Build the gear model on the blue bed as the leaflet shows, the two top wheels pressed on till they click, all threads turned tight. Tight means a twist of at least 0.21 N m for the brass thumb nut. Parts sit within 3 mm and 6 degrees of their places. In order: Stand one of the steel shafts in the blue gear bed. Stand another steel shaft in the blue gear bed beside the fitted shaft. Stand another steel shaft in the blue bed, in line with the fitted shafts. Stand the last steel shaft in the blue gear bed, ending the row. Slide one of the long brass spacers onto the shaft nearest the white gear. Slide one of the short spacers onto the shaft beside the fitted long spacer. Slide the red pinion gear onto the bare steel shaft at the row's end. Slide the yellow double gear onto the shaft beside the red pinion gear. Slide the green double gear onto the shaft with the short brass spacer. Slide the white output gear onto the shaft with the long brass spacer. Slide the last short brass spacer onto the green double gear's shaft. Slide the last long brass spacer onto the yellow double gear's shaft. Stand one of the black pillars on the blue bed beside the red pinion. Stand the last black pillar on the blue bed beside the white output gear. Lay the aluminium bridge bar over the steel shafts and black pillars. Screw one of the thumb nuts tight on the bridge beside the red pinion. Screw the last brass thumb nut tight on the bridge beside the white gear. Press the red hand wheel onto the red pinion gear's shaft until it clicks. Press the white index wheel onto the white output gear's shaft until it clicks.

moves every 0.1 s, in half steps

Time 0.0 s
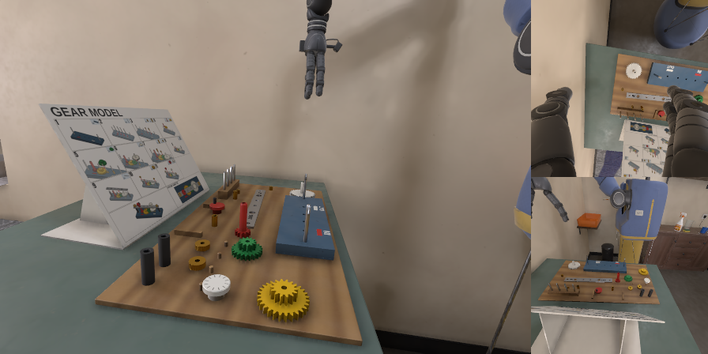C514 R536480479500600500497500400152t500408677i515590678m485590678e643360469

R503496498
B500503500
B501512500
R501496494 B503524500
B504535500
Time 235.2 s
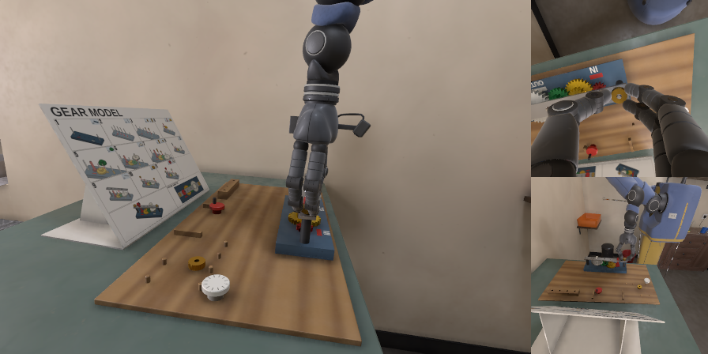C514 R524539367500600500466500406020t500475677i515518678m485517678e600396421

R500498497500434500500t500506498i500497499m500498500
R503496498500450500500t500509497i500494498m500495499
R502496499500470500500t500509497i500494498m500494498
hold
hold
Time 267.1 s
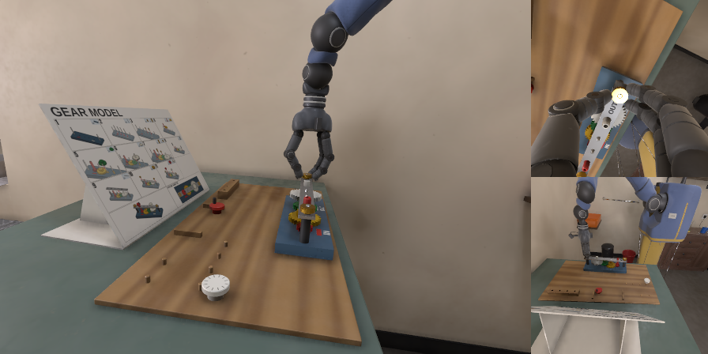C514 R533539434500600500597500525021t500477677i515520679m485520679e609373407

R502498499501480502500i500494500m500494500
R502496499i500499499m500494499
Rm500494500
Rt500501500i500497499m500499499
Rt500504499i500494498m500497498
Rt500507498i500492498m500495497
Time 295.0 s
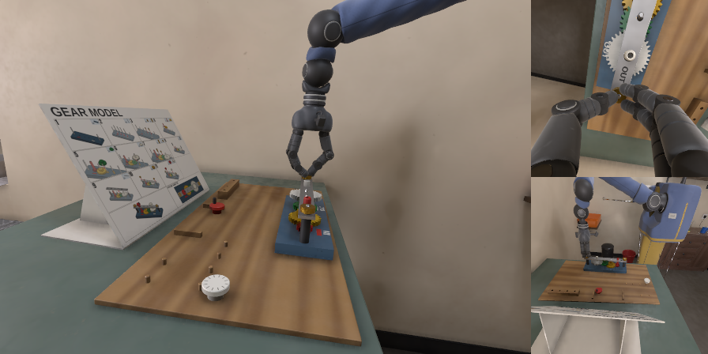C514 R532538434500600500400500494003t500486673i515509676m485513677e633406427

Rt500486504i500518502m500514501
Rt500485504i500512501
Rt500492502i500505501m500504501
Rt500499500i500501500
hold
hold
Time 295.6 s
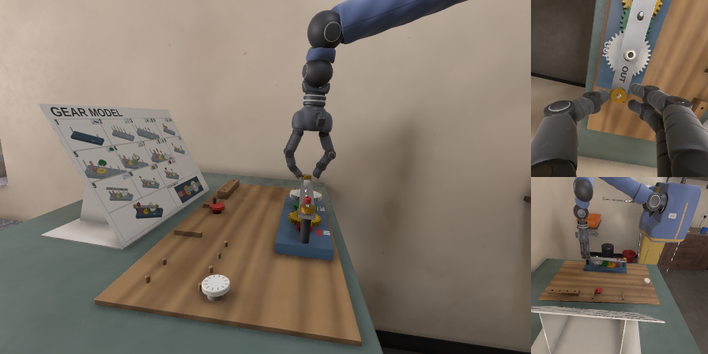C514 R533538434500600500400500494032t500471677i515526678m485526678e633407427

R503492498t500502500
R502480499t500501500
R495466496
R471462487500498500500
R449468477500496500500t500495500i500505500m500505500
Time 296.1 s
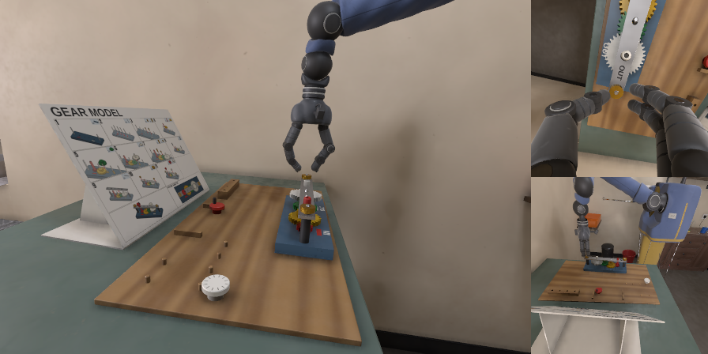C514 R530532433499600500400499493030t500473677i515526678m485526678e632405426

R438486475t500492500i500508500m500508500
R439502477500498500500
R442508477e446556521
R448508478500498500500e450554519
R452508480
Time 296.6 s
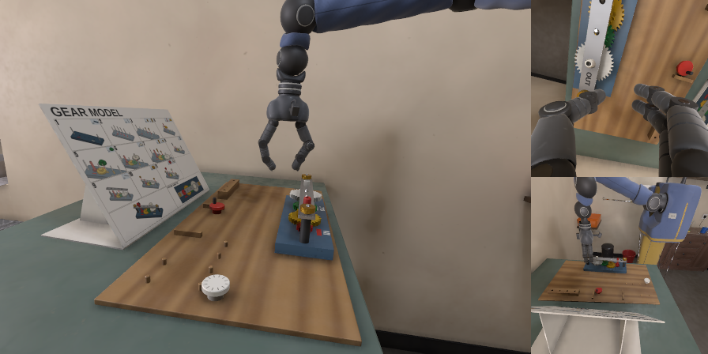C514 R514533427500600500400500491046t500465677i515533678m485533679e618415431

R453508479501498502500
R452508480e447496494
R452510480e438470483
R449512480500498500500e430452474
R448510478e422446467
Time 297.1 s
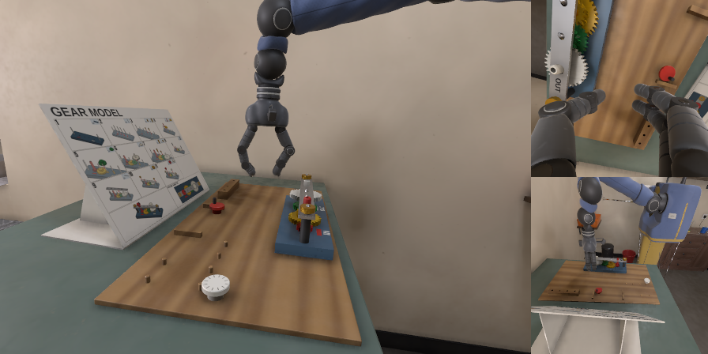C514 R500536422501600500401501489046t500465677i515534678m485533679e602410427

R445510478500498503500e422448463
R438514475500498503500e410448454
R427518474500498503500e396450444
R425518470500498503500e399474452
R431518473500496503500e421500468
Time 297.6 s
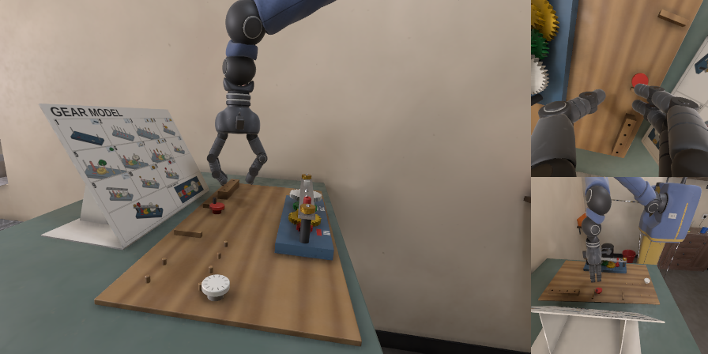C514 R482542416501600500401501488046t500465677i515534678m485533679e576396414

R447516481
R467514489500498503500
R481512491
R494510495
R499506498
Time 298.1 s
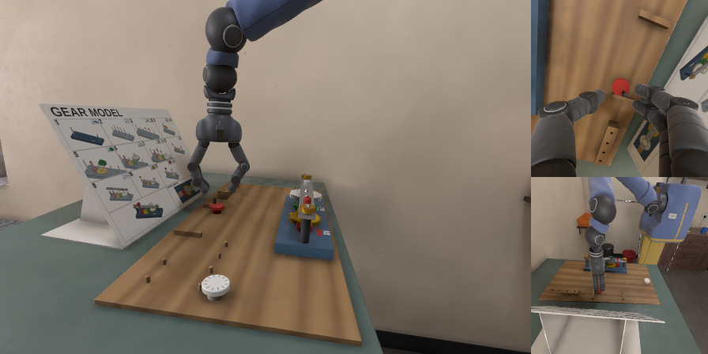C514 R473547413500600500401500486046t500465677i515534678m485533679e566398410

R502502499
R503500498
hold
hold
hold
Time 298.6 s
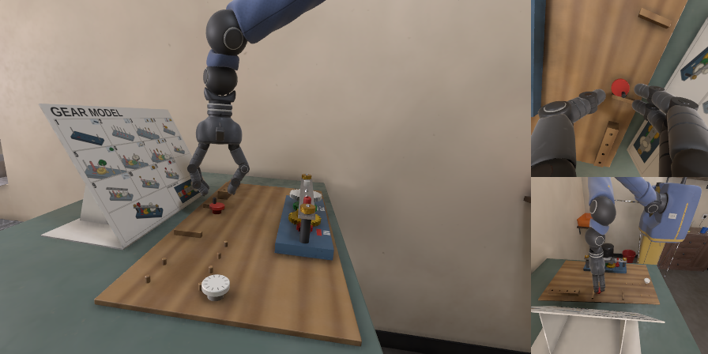C514 R473548413500600500401500486046t500465677i515534678m485533679e566399411

R502510499
R503524500
R503538500
R502542499
R503534498
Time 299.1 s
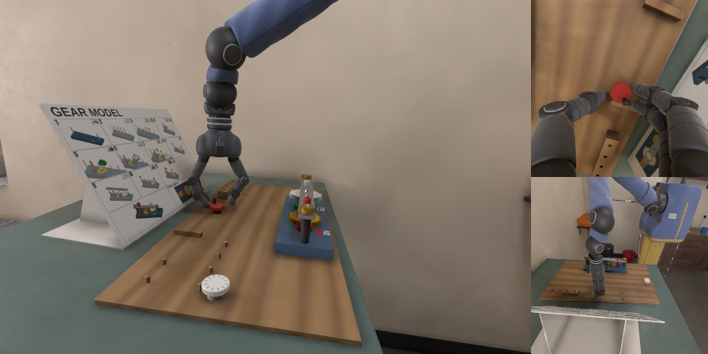C514 R473557413500600500401500486046t500465677i515534678m485533679e564403412

R503520498
R503508498
hold
hold
Rt500504500i500496500m500495499
Rt500505500m500494499
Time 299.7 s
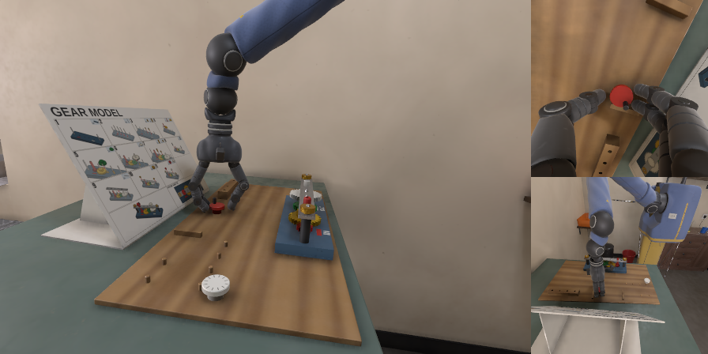C514 R473559413500600500401500486043t500466677i515532678m485532678e563405412

Rt500505500i500495500m500494500
Rt500505500i500496500m500495500
Rt500505500i500496500m500496500
Rt500505500i500496500m500495500
Rt500501500i500501500m500499500
Rt500503499i500498499m500498499
Rt500504498m500497499
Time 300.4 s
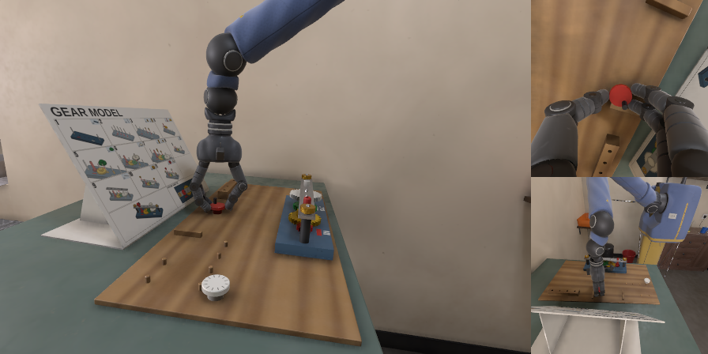C514 R473559413500600500401500486033t500472677i515528678m485526678e563405412

Rt500505498i500496499m500496499
hold
Rt500504499
hold
hold
R508480494
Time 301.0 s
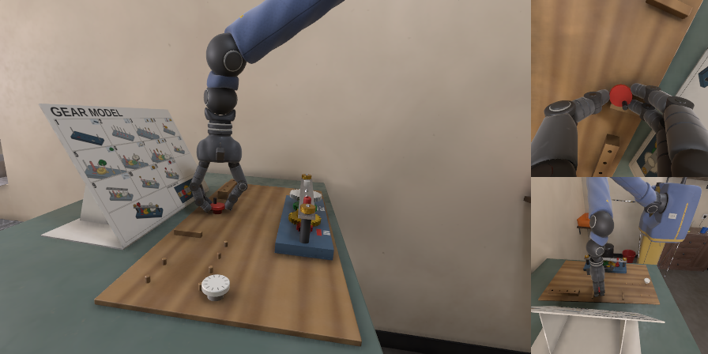C514 R473559413500600500401500486032t500473676i515528678m485526678e563405412

R519464489
R546450475
R570444464
R585444457e573472516
R589448453
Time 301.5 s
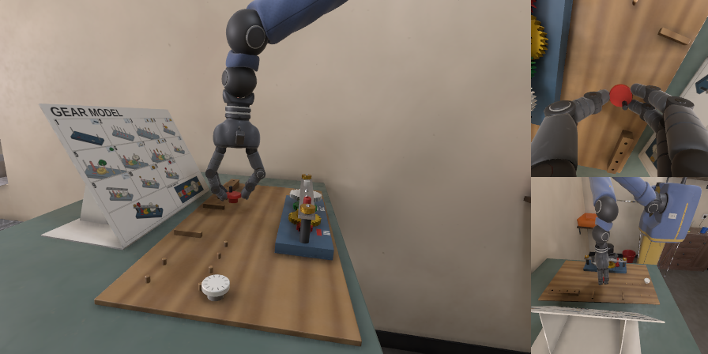C514 R487547406499600500401499486032t500473676i515528678m485526678e579398416

R587450453
R585452454e561450489
R588452454e541408454
R593448451e548410454
R593448451e572452483
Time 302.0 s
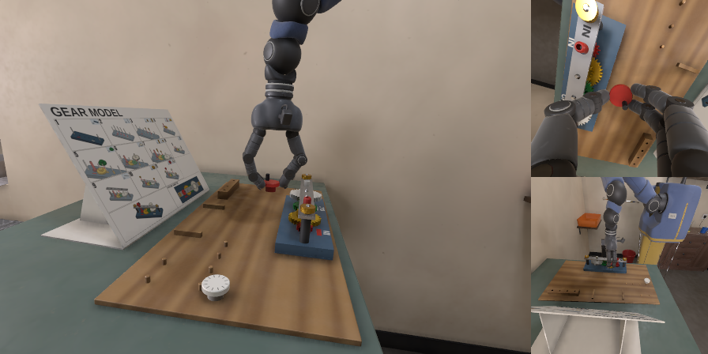C514 R510535394499600501401499486032t500473676i515528678m485526678e597381411

R583458458e578490506
R567470467e562498507
R549484475
R529492482
R513500491
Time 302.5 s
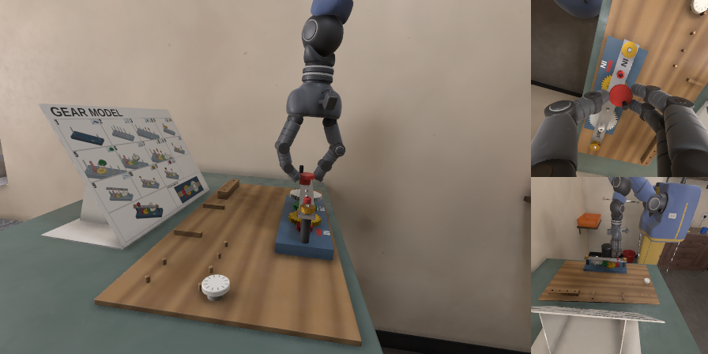C514 R525528386499600500401499486032t500473676i515528678m485526678e612378411

R505504497
R503504498
R503502498
R503500498
hold
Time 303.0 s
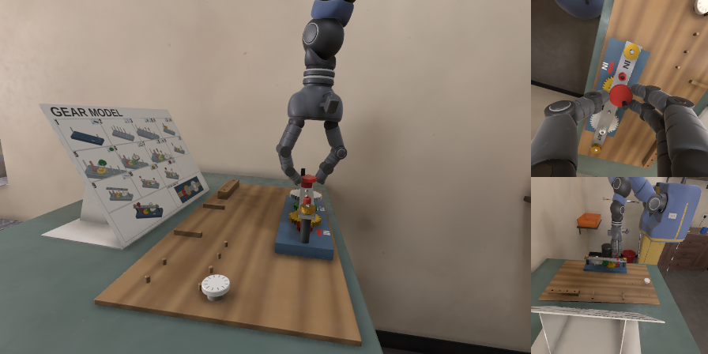C514 R526530386500600500401500486032t500473676i515528678m485526678e612379411

R500498497
hold
hold
hold
hold
R503498493
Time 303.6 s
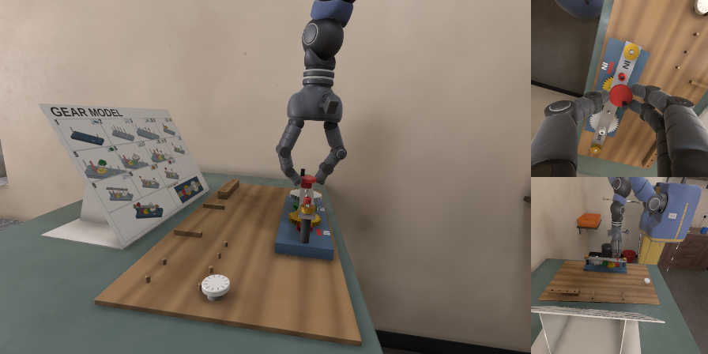C514 R526530386500600500401500486032t500473676i515528678m485526678e611379412

R502500489
R502502489
R502502489
R502500489
R503500488
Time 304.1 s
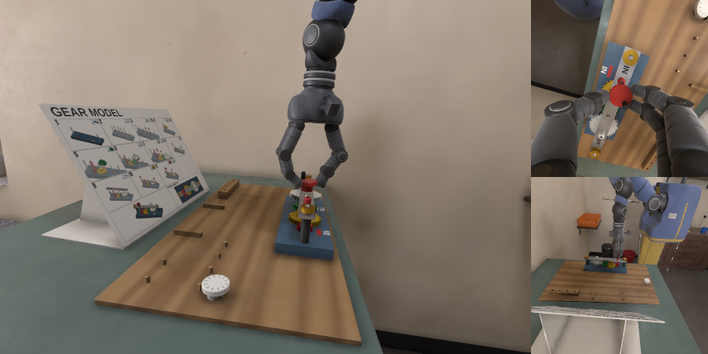C514 R526531383500600500401500486032t500473676i515528678m485526678e610379412

R503502488
R502502486
R501500487
R502502489
R503504490
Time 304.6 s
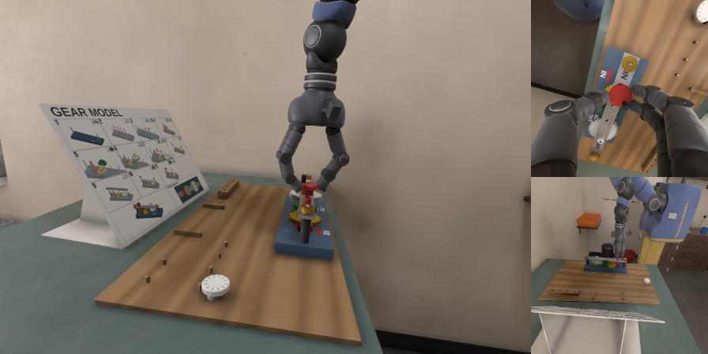C514 R526533381500600500401500486032t500473676i515528678m485526678e608380412

R503506493
R502506496
R502506496
R500508497
R500508497
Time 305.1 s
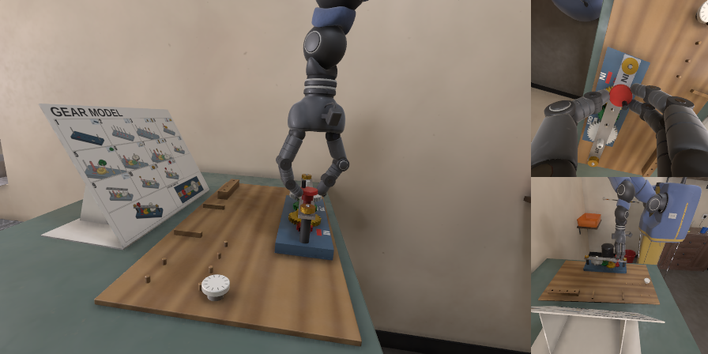C514 R526535380500600500401500486032t500473676i515528678m485526678e607382413

R502508499
R503506498
R502496499
hold
hold
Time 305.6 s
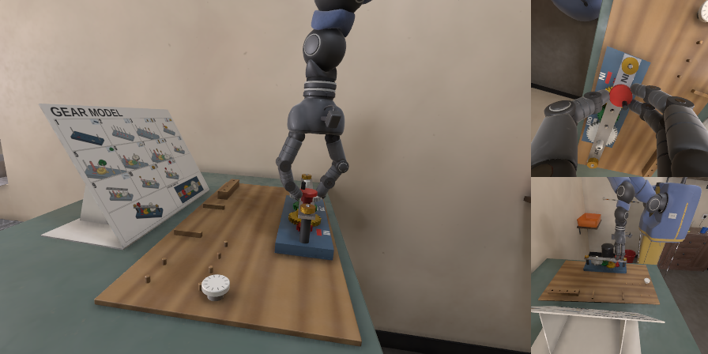C514 R526536380500600500401500486032t500473676i515528678m485526678e606383414

hold
hold
hold
R503498498
Rt500512496i500490497m500489496
R502500496t500525490i500480494m500479492
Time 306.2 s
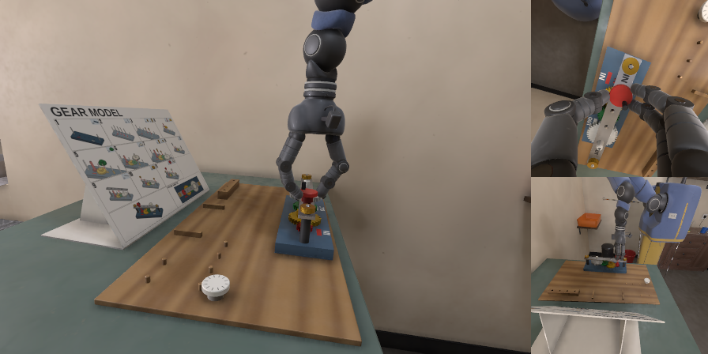C514 R526536380500600500401500486030t500473676i515527677m485525678e607383414

R500504497t500538482i500470489m500469487
R502508499t500538481i500470488
R502512499
R502516499t500536482
R502520499t500536482
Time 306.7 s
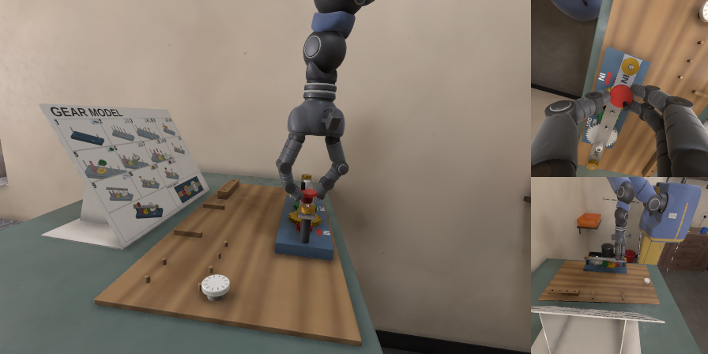C514 R526537380500600500401500486028t500475675i515526677m485524677e606384414

R502524499
R502526499
R503526498
R503528498
hold
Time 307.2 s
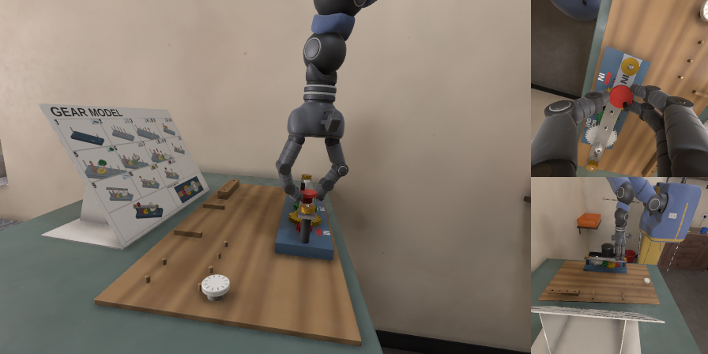C514 R526538380499600500401499486027t500475675i515526676m485524676e606384415

hold
R503522498
R503516498
R503508498
R503500498
R503494498
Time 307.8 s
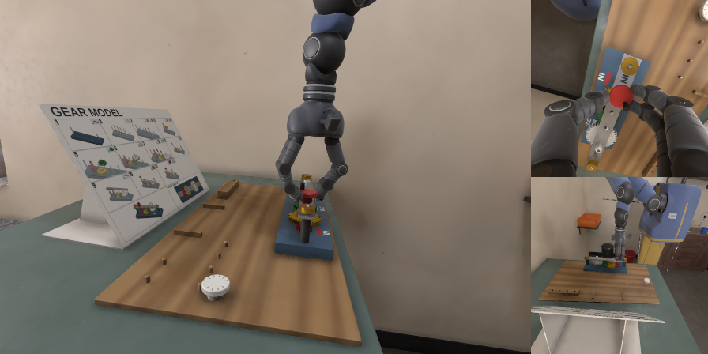C514 R526537380500600500401500486027t500475675i515526677m485524677e606384415

R505488497
R505488497
R503490498
hold
hold
hold
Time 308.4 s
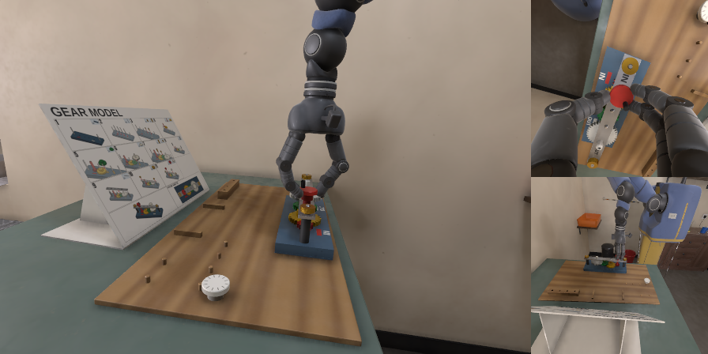C514 R526536380500600500401500486028t500475675i515526677m485524677e607383414

R503502498t500534484i500473490m500473490
R503506498t500532486i500474491m500475491
Rt500530487i500475492m500476492
Rt500523491i500482494m500482494
Rt500508497i500493498m500494498
Rt500499500i500501500m500501500
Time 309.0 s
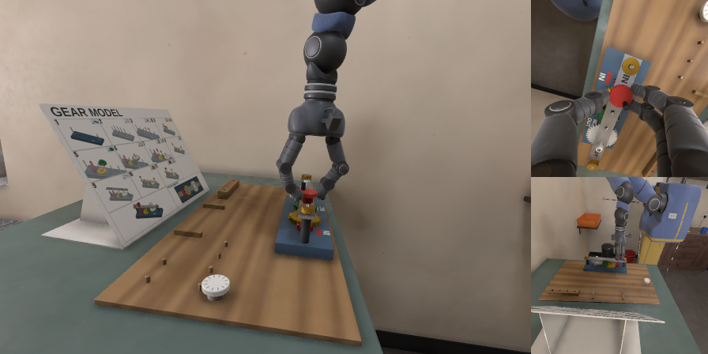C514 R526537380500600500401500486029t500474676i515527677m485525677e607384415

Rt500498500i500502500m500502500
R500498497t500497500i500503500m500503500
Rt500497500i500504500m500504500
Rt500495500i500505500m500507500
Rt500495500i500503500
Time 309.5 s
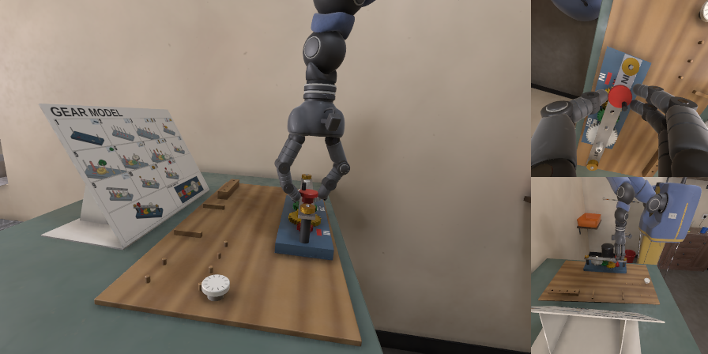C514 R526537380500600500401500486041t500468676i515532677m485531677e606384414

Rt500496501i500502501
Rm500502501
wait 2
R502494499
R502480499
R502460496e515478487
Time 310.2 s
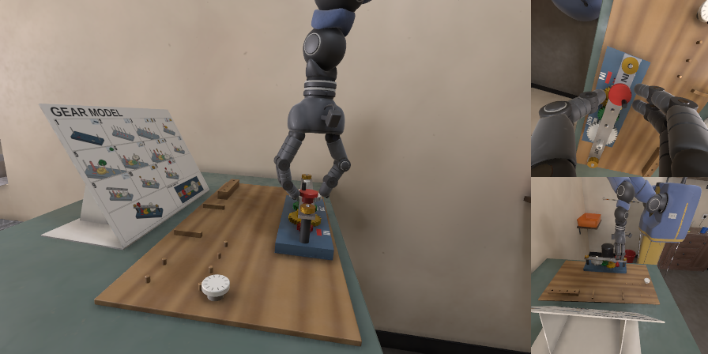C514 R526535380500600500401500486046t500465677i515533678m485534678e607383414

R495434486e517462476
R483420473500498500500e511466477
R465448451500490500500e481516508
R448488434500484500500e444560535
R444518432499482498500e416552520
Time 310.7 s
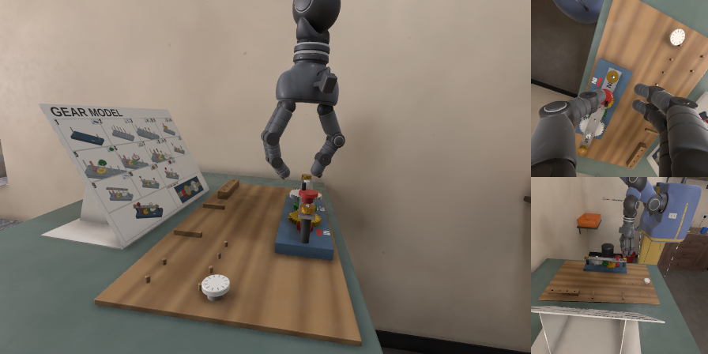C514 R517524369500600500402500478046t500465677i515533678m485534678e604382413

R446530435500484500500
R452534433500486500500
R454536432498486501500
R451540432500486503500
R446544431500486503500
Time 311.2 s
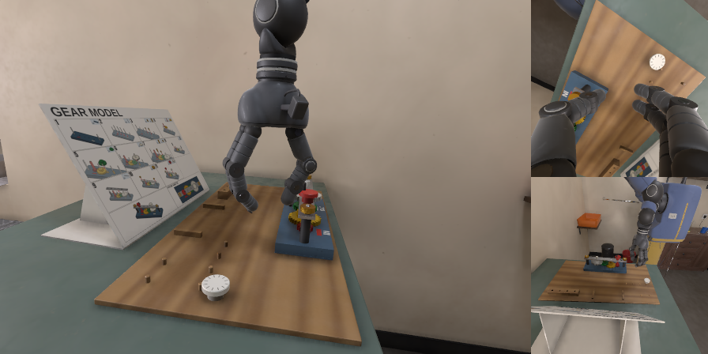C514 R503534352501600501406501465046t500465677i515533678m485534678e577382405

R441548424498488501500
R441550421498488501500
R448546431497488502500e413550481
R460540445498488504500e436556497
R476532466498490504500e455538495
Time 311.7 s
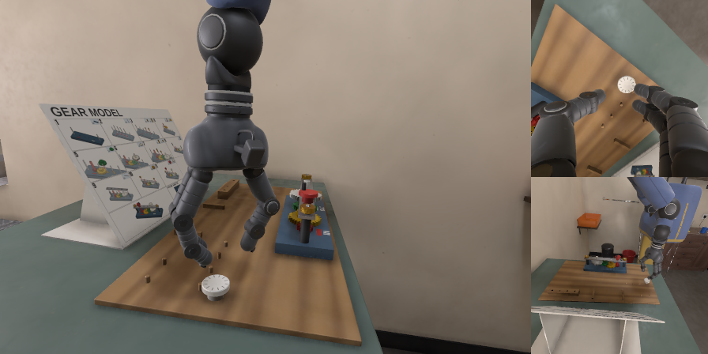C514 R490547335500600501411501455046t500465677i515533678m485534678e550389395

R487522478500492503500e470520492
R495512489498494501500
R499510496
R500506500
hold
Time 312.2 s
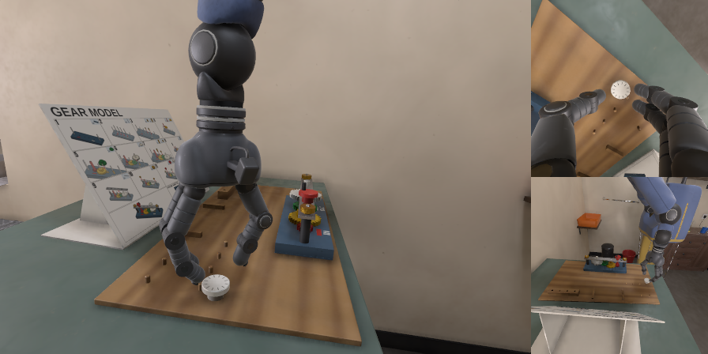C514 R488550333500600500412500452046t500465677i515533678m485534678e545392393

R502500499
hold
hold
R502506499
R502516499
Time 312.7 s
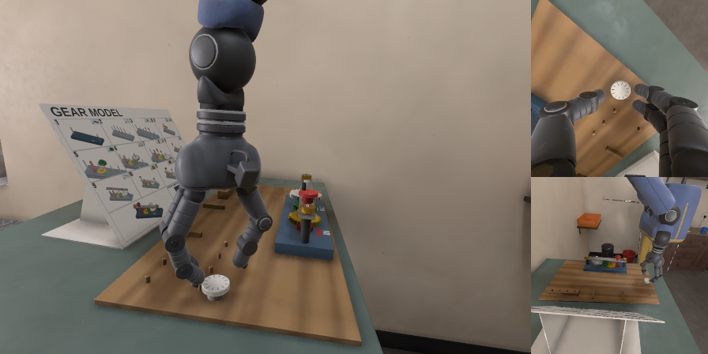C514 R488552333500600500412500452046t500465677i515533678m485534678e545392393

R502526499500502500500
R502530499
R502524499
R502516499501500502500
hold
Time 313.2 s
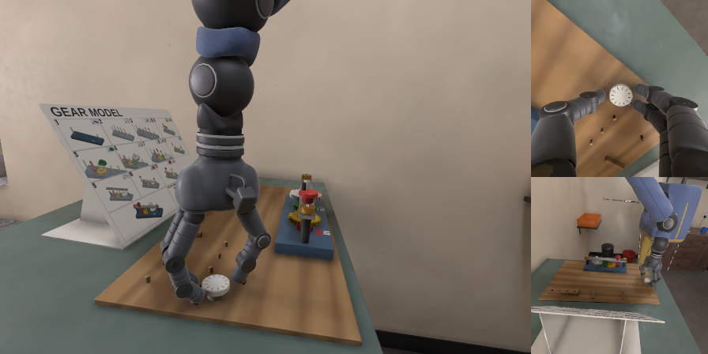C514 R488559334500600500412500453046t500465677i515533678m485534678e541397393

hold
hold
Rt500505500i500495500m500494500
hold
Rt500505500i500495500m500494500
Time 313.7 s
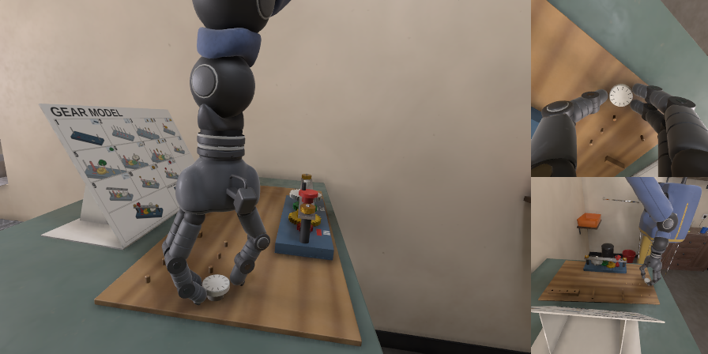C514 R488559334500600500412500453038t500469677i515530678m485529678e541397393

Rt500505500i500495500m500494500
Rt500505500i500495500m500494500
Rt500502500i500494500m500494500
Rt500503499i500498499m500498499
Rt500505498i500497498m500497498
Ri500498499
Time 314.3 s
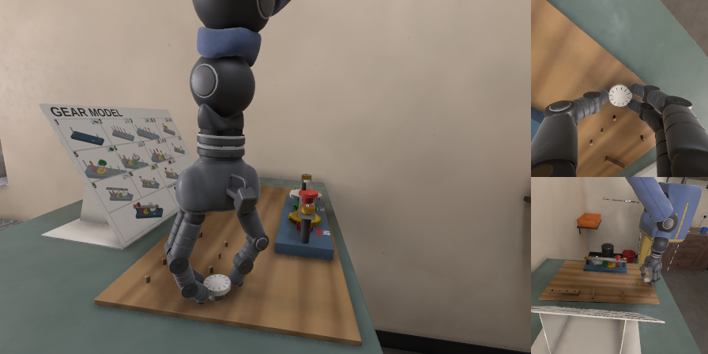C514 R488559334500600500412500453032t500471677i515527678m485526678e541397393

hold
hold
R503480498
R504458499
R507428507
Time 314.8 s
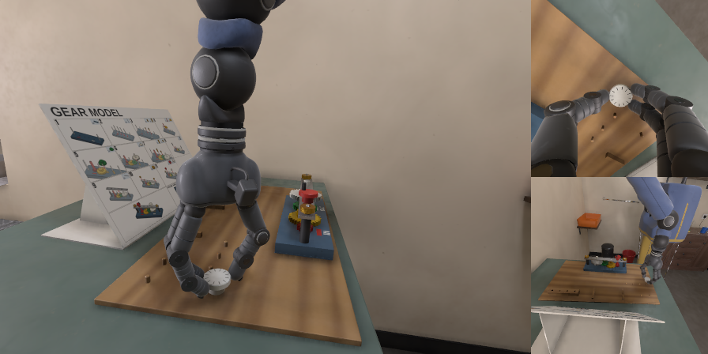C514 R488555334499600500412499453032t500472677i515527678m485526678e543394393

R511408519
R523402543502504499500
R535408566502510499500
R543432587500514500500
R548454601500516500500
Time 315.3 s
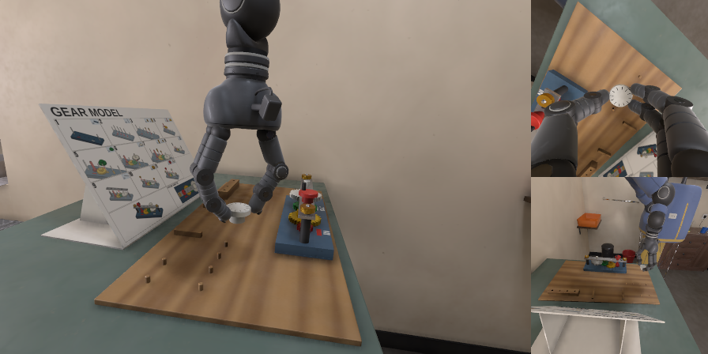C514 R495532347499600500409499458032t500472676i515527678m485526678e569386404

R552472608500516497500
R552480608502516496500
R550484602503516498500
R547484597503514498500
R545484591503514498500
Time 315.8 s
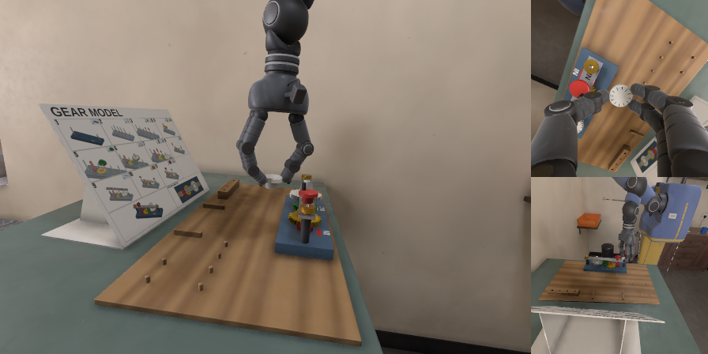C514 R508527375499600499404499471032t500472676i515527678m485526678e598395419

R544484586502514499500e576522524
R543486587503512500500e568476496
R546484595504512499500e561450479
R550480602503514498500e566466485
R553482605502514499500e569490497
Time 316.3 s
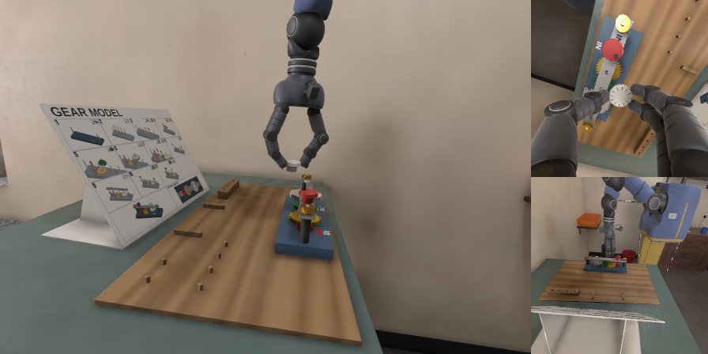C514 R519523400499600499402499483032t500472676i515527678m485526678e618391419

R554490606502514499500e562498500
R547502594502514499500e544502500
R536512575502514499500
R523522545
R512528521
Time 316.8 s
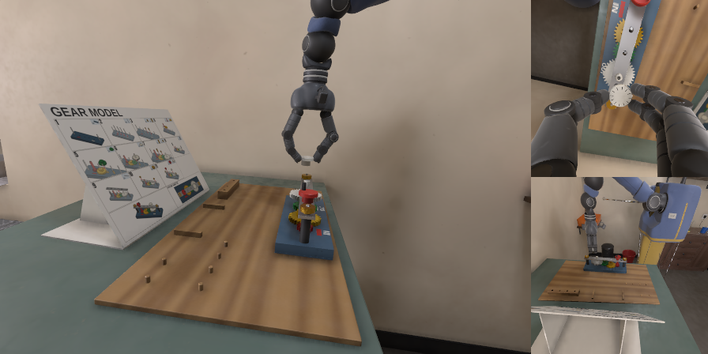C514 R530525422500600499400500494032t500472676i515527678m485526678e630391420

R503522505
R503512500
R503504498
R502502496
R500500497
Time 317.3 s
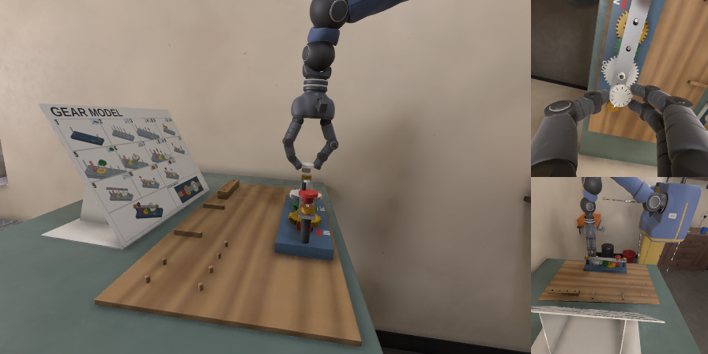C514 R531530423500600500400500494032t500472676i515527678m485526678e629393421

R502500499
hold
hold
hold
R501496494
R501498492
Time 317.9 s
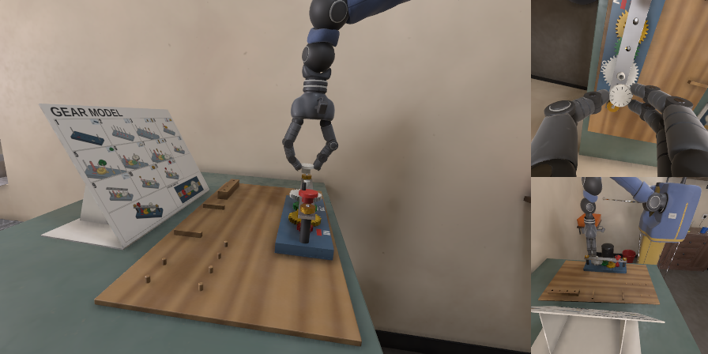C514 R530530423500600500400500494032t500472676i515527678m485526678e629394421

R503500488
R503502488
R502500486i500496499m500497500
R502500486
R503500488
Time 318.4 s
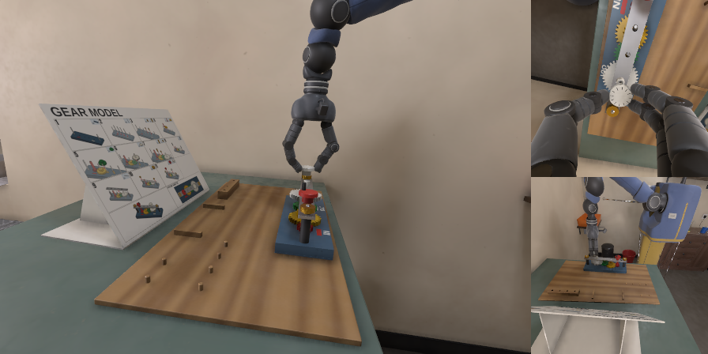C514 R531531420500600500400500494032t500472676i515527678m485526678e629394421

R503500488
R503500488
R503500488
R502502489
R502504489
